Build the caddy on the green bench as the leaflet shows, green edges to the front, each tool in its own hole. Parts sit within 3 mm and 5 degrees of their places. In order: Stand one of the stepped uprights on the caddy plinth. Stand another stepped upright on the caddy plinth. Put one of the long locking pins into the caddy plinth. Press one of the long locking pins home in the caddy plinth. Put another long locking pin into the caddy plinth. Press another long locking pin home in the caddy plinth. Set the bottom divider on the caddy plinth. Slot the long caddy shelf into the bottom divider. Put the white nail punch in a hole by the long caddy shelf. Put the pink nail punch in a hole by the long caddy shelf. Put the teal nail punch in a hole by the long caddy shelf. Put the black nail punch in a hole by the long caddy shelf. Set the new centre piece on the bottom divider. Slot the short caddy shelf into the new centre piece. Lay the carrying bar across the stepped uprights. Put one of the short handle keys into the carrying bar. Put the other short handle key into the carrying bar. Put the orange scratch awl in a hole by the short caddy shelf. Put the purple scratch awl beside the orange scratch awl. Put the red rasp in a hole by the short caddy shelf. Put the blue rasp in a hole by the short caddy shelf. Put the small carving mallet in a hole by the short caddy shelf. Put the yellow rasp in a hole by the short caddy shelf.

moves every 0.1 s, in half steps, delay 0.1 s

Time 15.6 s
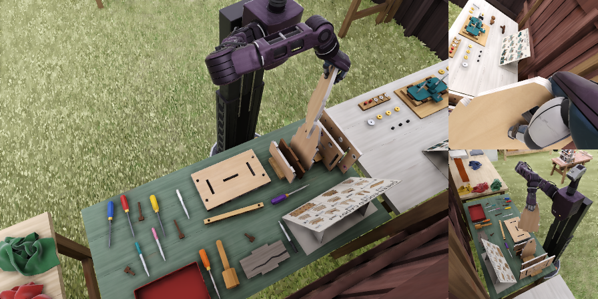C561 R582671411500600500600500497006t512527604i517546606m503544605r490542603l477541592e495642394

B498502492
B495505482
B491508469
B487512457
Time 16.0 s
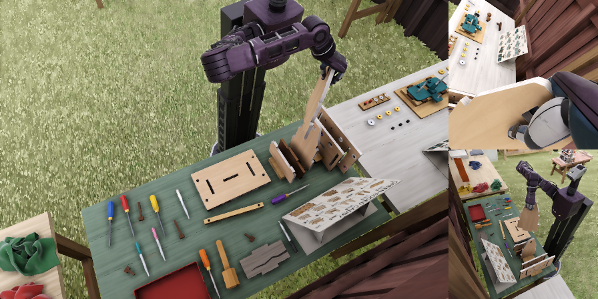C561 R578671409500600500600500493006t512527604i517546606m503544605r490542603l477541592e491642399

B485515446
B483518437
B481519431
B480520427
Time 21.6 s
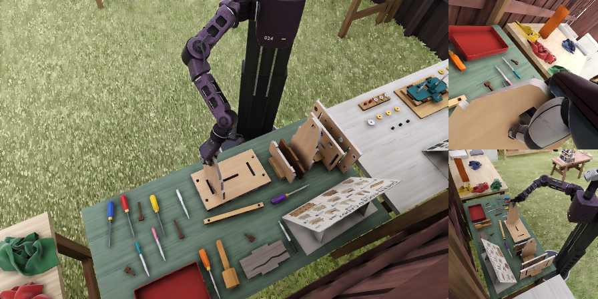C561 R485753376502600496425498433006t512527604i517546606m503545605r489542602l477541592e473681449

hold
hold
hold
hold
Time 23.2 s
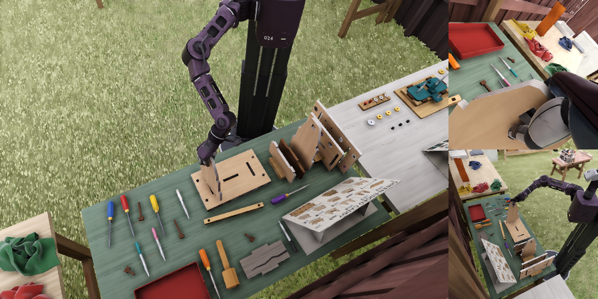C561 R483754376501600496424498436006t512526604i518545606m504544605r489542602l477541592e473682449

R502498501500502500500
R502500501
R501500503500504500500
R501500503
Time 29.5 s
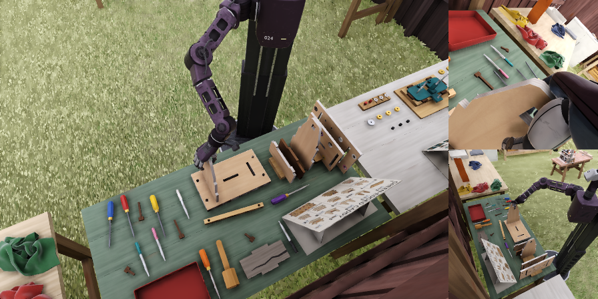C561 R481761378501600496417499445040t513513604i517566605m504565605r489566602l476568592e475686448

R503446504
R501418503
R503406504
R503412504
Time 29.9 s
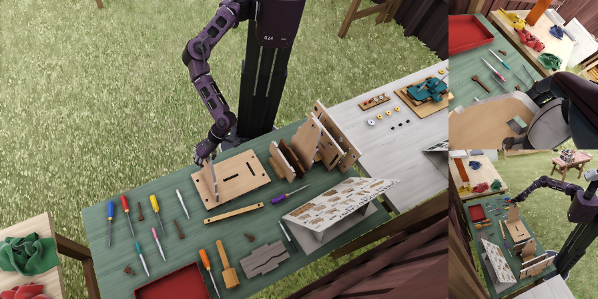C561 R481749378501600496417499445040t513513604i517566605m504565605r489566602l476568592e471678450

R503432504
R504460502
hold
hold
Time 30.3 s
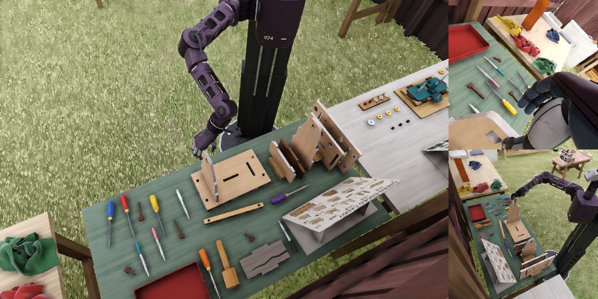C561 R481738378501600496417499445040t513513604i517566605m504565605r489566602l476568592e470673451

hold
hold
R504498509499490502500
R507498513499478502500
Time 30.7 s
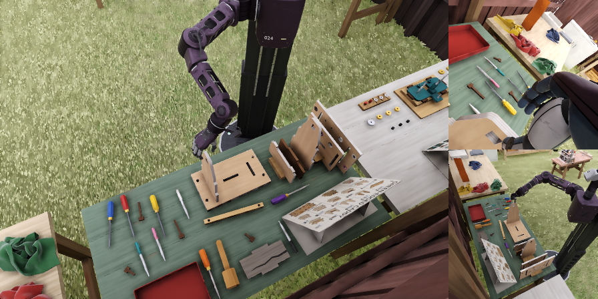C561 R481738378501600496418498443040t513513604i517566605m504565605r489566602l476568592e469673451

R511498519501468503500
R513498522502464501500
R515498523502460501500
R516498521501460503500
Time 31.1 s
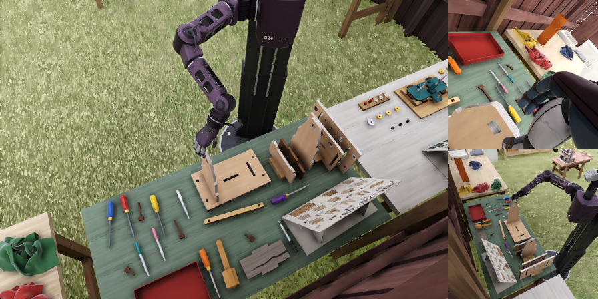C561 R483738382501600497434498425040t513513604i517566605m504565605r489566602l476568592e464672456

R517498524501458503500
R517498524500460500500
R516496526500460500500
R518496527502460501500t500502500r500499500l500499499e475490528
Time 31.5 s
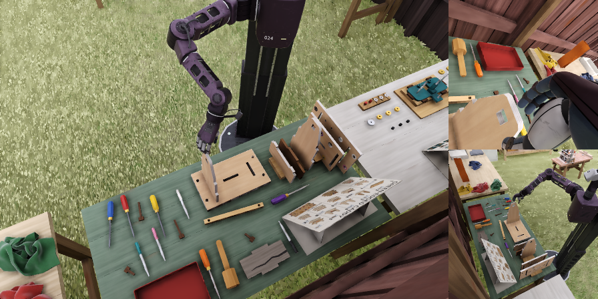C561 R486738386500600497458498409040t513513604i517566605m504565605r489566602l476568592e458671461

R518498527502458501500t500501500i500499500e479490525
R520500528502458501500t500501500i500500501r500498500l500498500
R520498528500460500500t500507499i500496500m500498500
R517498529500460500500t500501500i500499500m499500500
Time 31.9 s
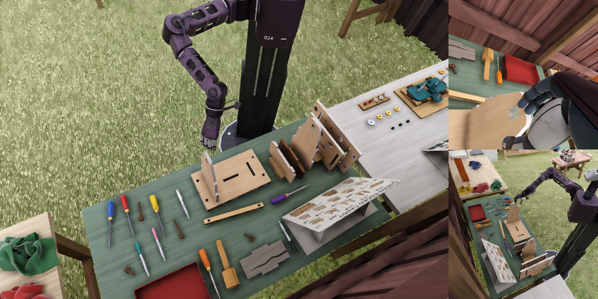C561 R490738391500600498485498401037t513515604i517565606m504565605r489565602l476566592e454670466

R518498531502460501500t500509499i500495499m500497500
R518500531502460501500t500498500i500501500m500499500
R519500530500460500500i500501500
R520500532500458500500
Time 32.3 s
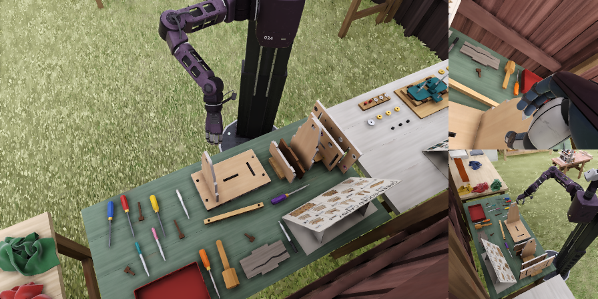C561 R493738397500600499513499401033t513517604i517563605m504563605r489564602l477565592e451670471

R519500534502460501500
R519498534502460501500
R515498528502466501500
R513500522502474501500e496490509
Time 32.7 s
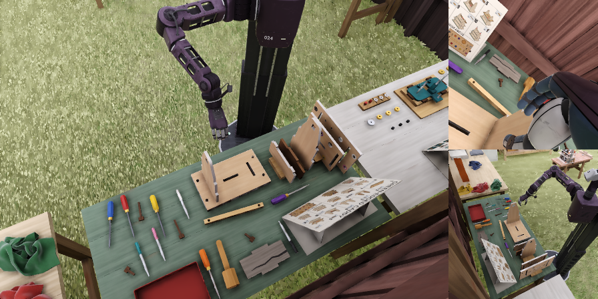C561 R496738403499600499539499408035t513516604i517564605m504563605r489564602l477565592e449669474

R509500513501486498500e497494505
R506500505501494498500e498496504
hold
hold
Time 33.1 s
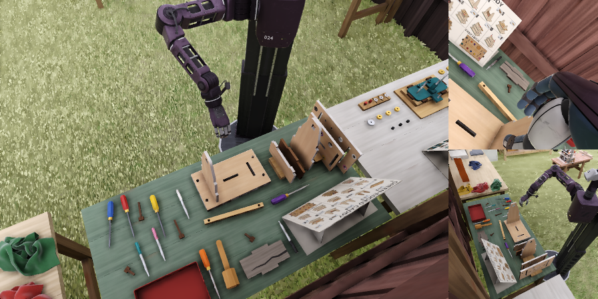C561 R497738405500600500545500411035t513516604i517564605m504563605r489564602l477565592e448668474

hold
B500499502
B502496510
B504491520
B506486531
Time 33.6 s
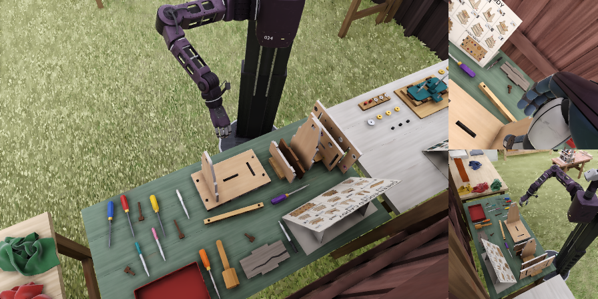C561 R498737404500600500547500412035t513516604i517564605m504563605r489564602l477565592e448668471

B508481541
B510477550
B511474558
B513471565
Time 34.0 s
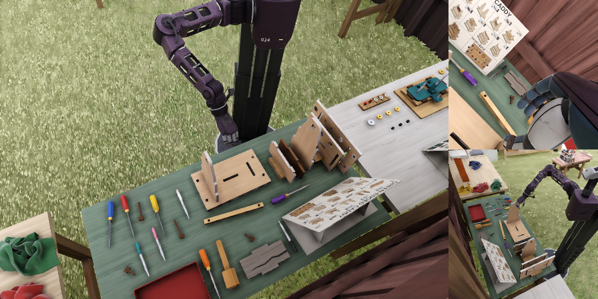C561 R507738392500600500560500420035t513516604i517564605m504563605r489564602l477565592e448668452

B515469570
B516466576
B516465579
B516465580
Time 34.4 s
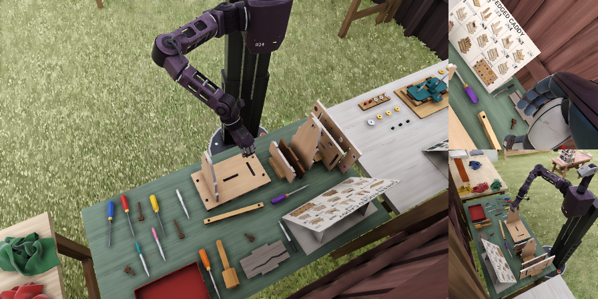C561 R522738380500600500574500433035t513516604i517564605m504563605r489564602l477565592e453668424

B517465580
B517465578
B516466575
B514469570
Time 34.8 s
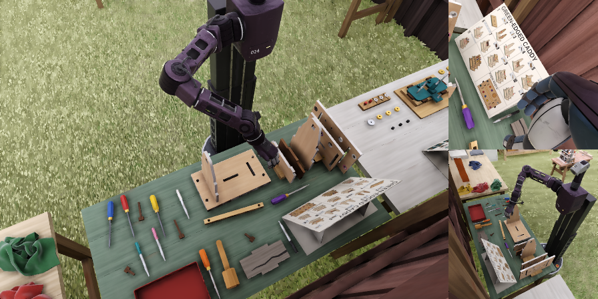C561 R545738369500600500589500455035t513516604i517564605m504563605r489564602l477565592e465668396

B513472564
B511474558
B510477550
B508482540
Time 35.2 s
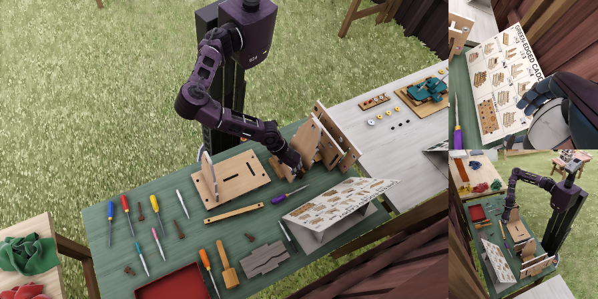C561 R560738365500600500595500470035t513516604i517564605m504563605r489564602l477565592e478668378

B506487530
B503491520
B501496509
B499498506
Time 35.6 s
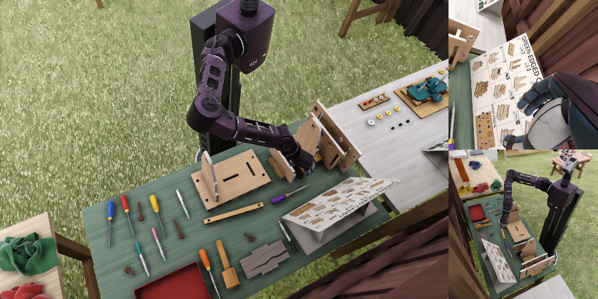C561 R568738364500600500598500478035t513516604i517564605m504563605r489564602l477565592e483668372

B497495512
B495490523
B493485534
B490481544
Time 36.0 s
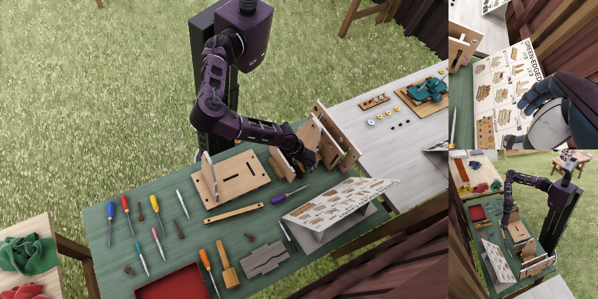C561 R571738367500600500598500483035t513516604i517564605m504563605r489564602l477565592e487668369

B488477552
B487473560
B486470567
B485468572
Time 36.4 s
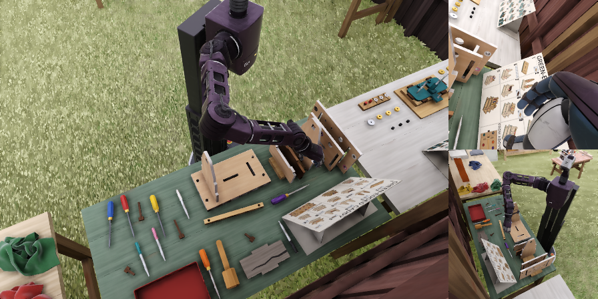C561 R579738374500600500600500499035t513516604i517564605m504563605r489564602l477565592e496668362

B485467576
B484466579
B484465579
B484465579
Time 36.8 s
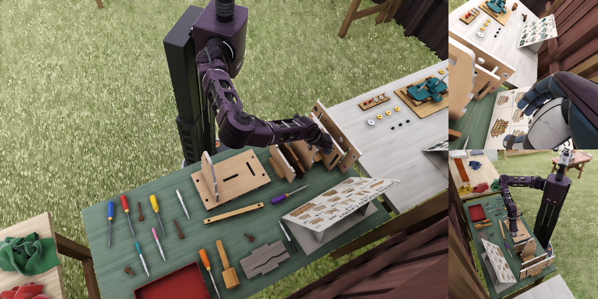C561 R589738387500600500597500522035t513516604i517564605m504563605r489564602l477565592e511668356

B485466576
B485467574
B486470569
B487473563
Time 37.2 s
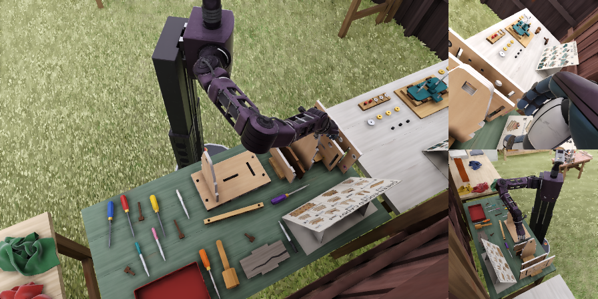C561 R595738403500600500589500546035t513516604i517564605m504563605r489564602l477565592e526668354

B488476555
B490480546
B492484537
B494489527
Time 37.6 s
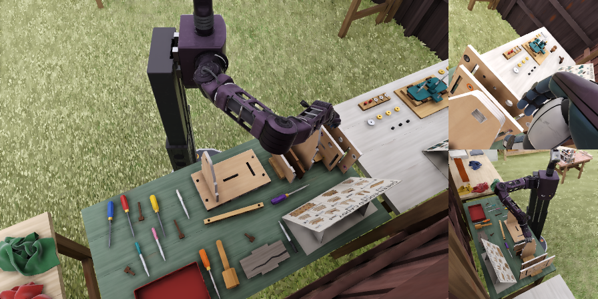C561 R597738412500600500582500558035t513516604i517564605m504563605r489564602l477565592e536668354

B496493516
hold
hold
R497502505 B500500500
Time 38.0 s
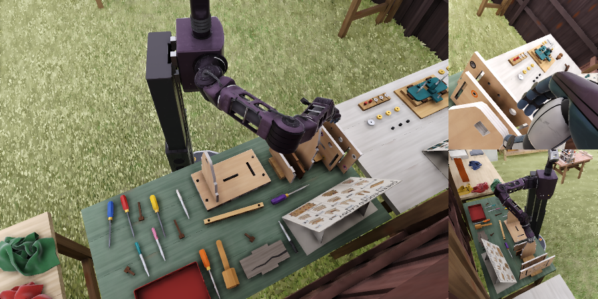C561 R598738415500600500579500561035t513516604i517564605m504563605r489564602l477565592e538668355

R489514517
R480528526
R482548522
R488562514
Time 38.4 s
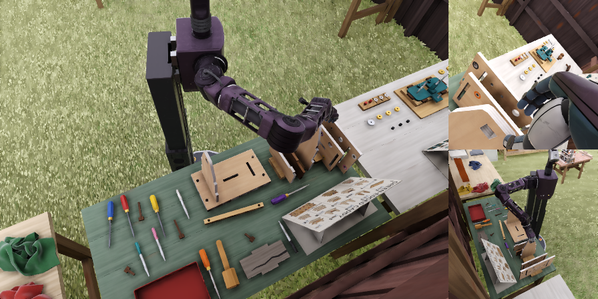C561 R596741418500600500579500561035t513516604i517564605m504563605r489564602l477565592e540671356

R495570506
R499570502
R499568502
R496558503
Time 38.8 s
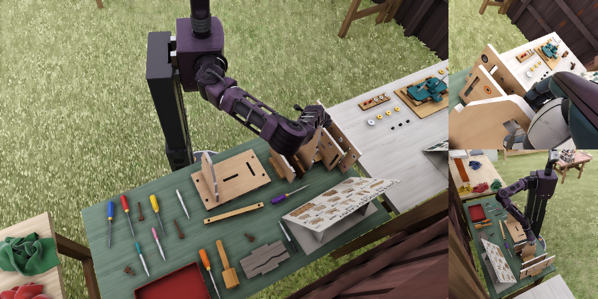C561 R595755419500600500579500561035t513516604i517564605m504563605r489564602l477565592e543679358

R496536503
R497514501
hold
hold
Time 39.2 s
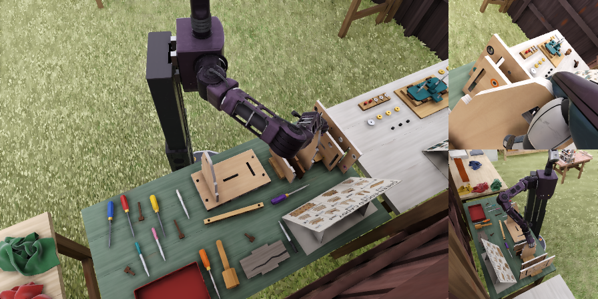C561 R595762419500600500579500561035t513516604i517564605m504563605r489564602l477565592e543683358

hold
Rt500504500i500495500m500495500r500495500l500496500
hold
Ri500495500m500495500r500495500l500496500
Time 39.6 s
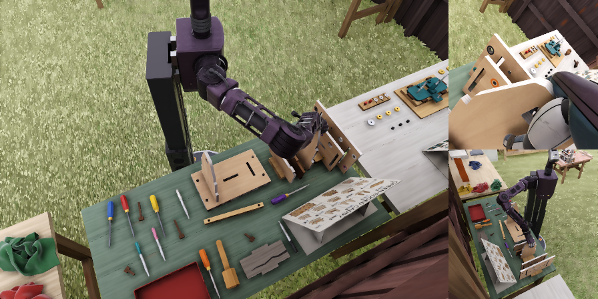C561 R595762419500600500579500561029t513518604i517560605m504560605r489561602l477562592e543683358

Rt500503500i500495500m500495500r500495500l500495500
Rt500503500i500496500m500495500r500495500l500495500
Rt500503500i500495500m500495500r500495500l500495500
Rt500503500i500495500m500495500r500494500l500494500
